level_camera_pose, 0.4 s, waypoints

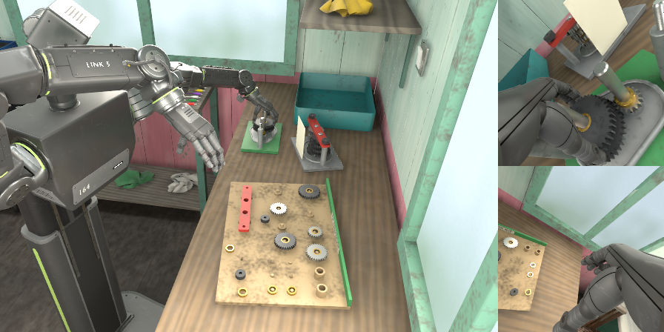R -100 466 700, 0 100 0, 89 0 -46, 81, tips 13 -10 103, 18 89 104, 3 90 105, -11 90 102, -24 88 86. L 67 822 1487, 0 100 0, -99 0 15, 70, tips 12 3 105, 20 -79 105, 5 -80 106, -9 -36 47, -18 -35 43. Base. Camera 883, 0 57 82, 100 0 0
R475617425500600500589500454081t500500500i500500500m500500500r500500500l500500500 L517706622500600500401500515070t500500500i500500500m500500500r500500500l500500500 B500500500

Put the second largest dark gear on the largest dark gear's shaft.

L517697622500600500401500515078t500504499i500494500m500494500r500501501
